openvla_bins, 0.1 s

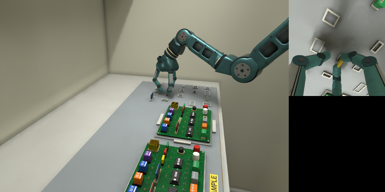R 100 -29 983, 0 92 38, 96 10 -25, 24, tips 0 -24 153, 16 9 151, -16 9 151. Base. Camera 388, 0 -92 -38

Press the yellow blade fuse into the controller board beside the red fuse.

127 127 128 128 128 128 15 128 128 128 128 128 128 128 128 128 128 128 128
